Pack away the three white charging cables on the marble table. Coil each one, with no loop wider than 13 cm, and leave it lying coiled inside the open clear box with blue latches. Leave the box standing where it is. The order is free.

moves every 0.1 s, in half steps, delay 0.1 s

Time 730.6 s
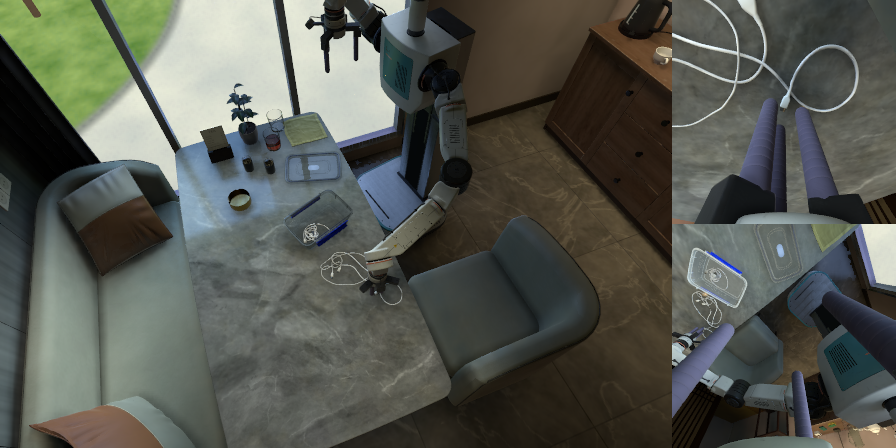C556 R492720559500600500449500586116e479679655 L523860403500600500595500470027e592773471

hold
hold
L498508498500504500500
L495516497500508500497
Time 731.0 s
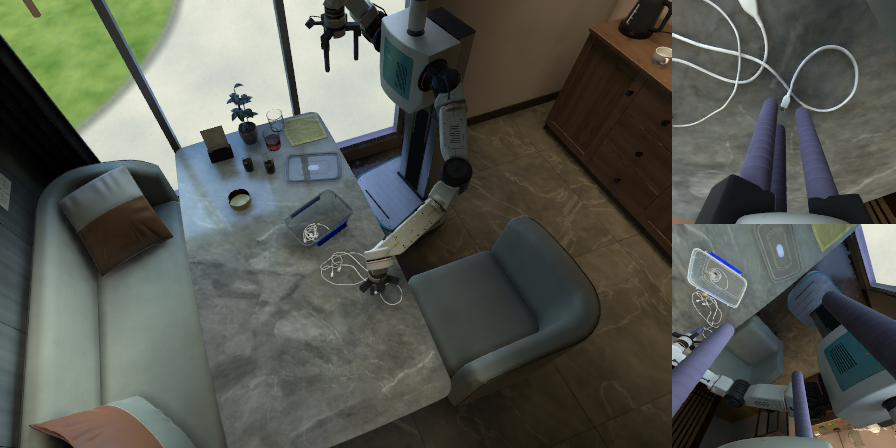C556 R493720560500600500449500586116e479678655 L523859403500600500595500470027e592773471

L495520497500510500500
L498518498498508500500
L498514500
L500512500
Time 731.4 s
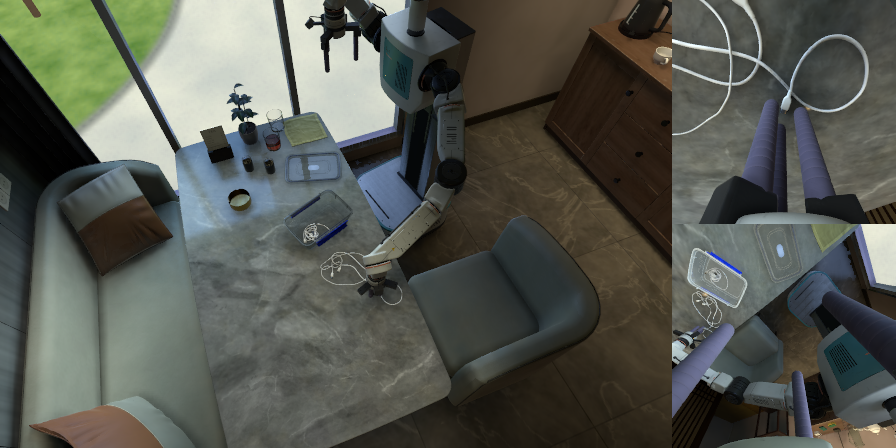C556 R492720560500600500449500586116e479678655 L522864402500600500593500464024e588775471

L500512502
L501512504500500500490
hold
L503500503500500500493
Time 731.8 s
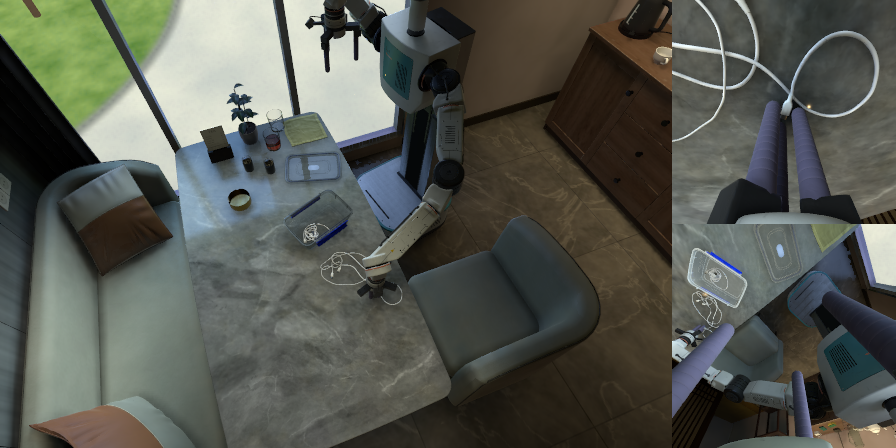C556 R493720560500600500449500586116e479678655 L522867402500600500593500464014e587776472

L503500505
hold
hold
L501498506500502500496
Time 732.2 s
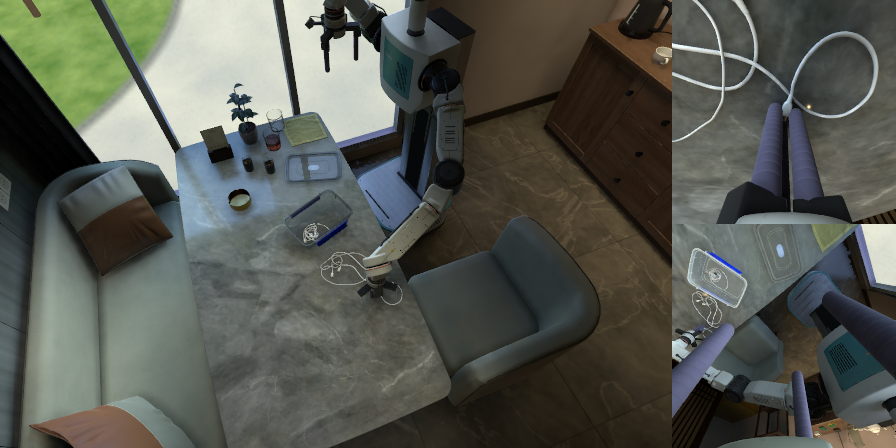C556 R493720560500600500449500586116e479678655 L522867402500600500593500464011e587776472

L501488506
L503478503
L503472503
L501474504
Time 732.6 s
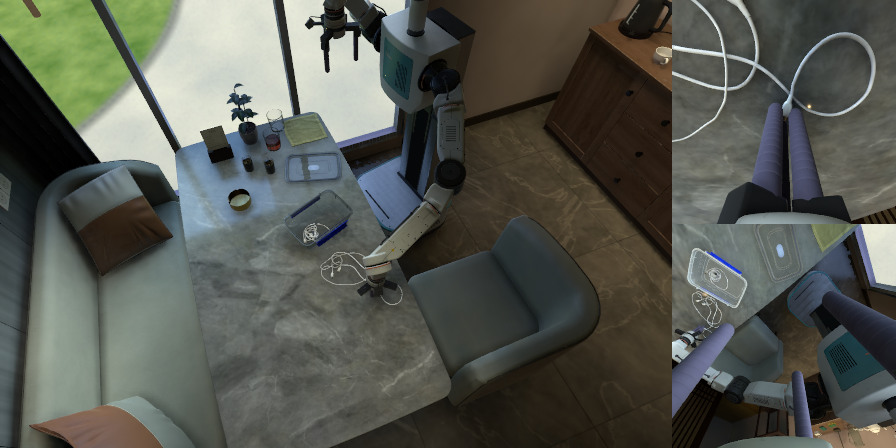C556 R492720560500600500449500586116e479679655 L523866402500600500593500463011e588775471

L501484504
L501492504
hold
hold
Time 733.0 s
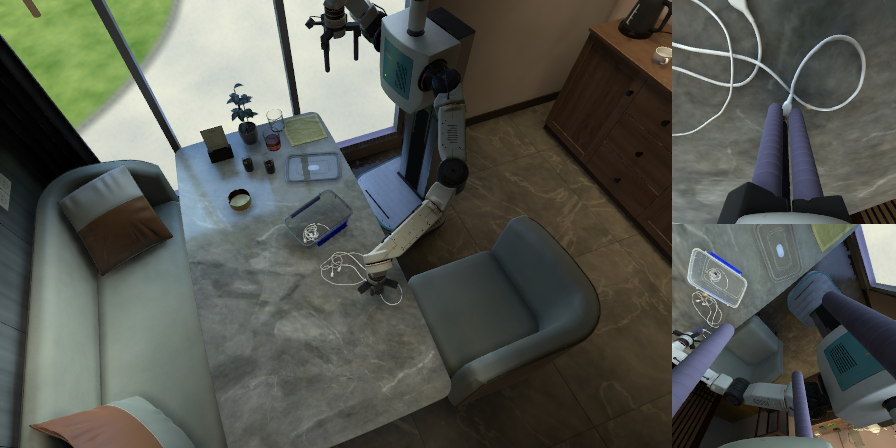C556 R493720560500600500449500586116e479678655 L523862402500600500593500463011e589774471

L501494506500506500500
L503492512500514500500
L505486521498528500500e518504498
L507480529500542500500
